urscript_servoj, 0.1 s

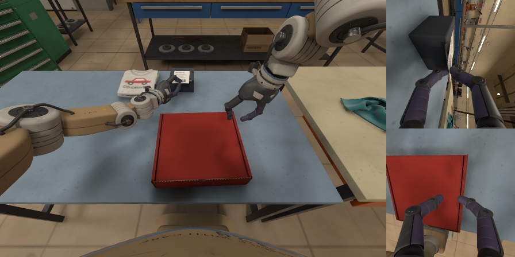R joints 135 20 -127 110 -44 23 -90, 412 -138 146, 13 21 -97, 4 -98 -20, 28, tips 0 -23 146, 0 21 147. L joints 73 18 -106 65 20 -19 -91, 679 62 86, 86 -48 -17, 19 -1 98, 0, tips 0 5 145, 0 -8 146. Torso joints 422. Base. Head 0 52. Camera 105 0 484, 61 0 -79, 0 -100 0
servoj([2.3574, 0.3546, -2.2240, 1.9184, -0.7674, 0.4016, -1.5743]) # right
rq_move(199) # right
set_thumb([0.000, -0.023, 0.146]) # right
set_index([0.000, 0.021, 0.147]) # right
servoj([1.2702, 0.3203, -1.8428, 1.1286, 0.3534, -0.3233, -1.5804]) # left
rq_move(255) # left
set_thumb([0.000, 0.005, 0.145]) # left
set_index([0.000, -0.008, 0.146]) # left
set_torso([0.422])
set_base([0.000, 0.000, 0.0000])
set_head([-0.0010, 0.9072])

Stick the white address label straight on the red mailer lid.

servoj([2.3553, 0.3532, -2.2251, 1.9139, -0.7670, 0.4033, -1.5768]) # right
rq_move(198) # right
set_index([0.000, 0.022, 0.147]) # right
servoj([1.2824, 0.3399, -1.8406, 1.1752, 0.3469, -0.3462, -1.5854]) # left
set_thumb([0.000, -0.003, 0.142]) # left
set_index([0.000, 0.004, 0.140]) # left
set_base([0.000, 0.000, -0.0001])
